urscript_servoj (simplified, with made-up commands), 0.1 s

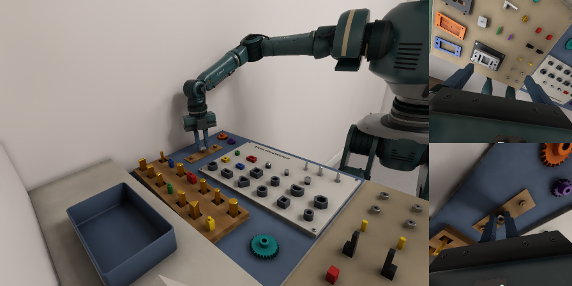R joints 34 89 -53 78 -81 69 -64, 359 -602 25, 7 8 -99, -77 64 0, 18. L joints 107 22 -90 74 -76 100 -126, 524 98 270, 0 0 -100, 0 -100 0, 110. Torso joints 412. Base. Camera 959 -111 420, -72 -53 -44, -55 83 -8
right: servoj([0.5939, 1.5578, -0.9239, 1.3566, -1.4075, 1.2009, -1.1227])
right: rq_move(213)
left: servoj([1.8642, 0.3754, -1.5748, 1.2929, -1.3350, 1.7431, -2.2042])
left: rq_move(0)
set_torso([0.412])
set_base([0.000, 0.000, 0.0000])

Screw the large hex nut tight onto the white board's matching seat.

right: servoj([0.6327, 1.6078, -0.8754, 1.4316, -1.4239, 1.2942, -1.1449])
right: rq_move(234)
set_base([0.000, 0.000, -0.0002])
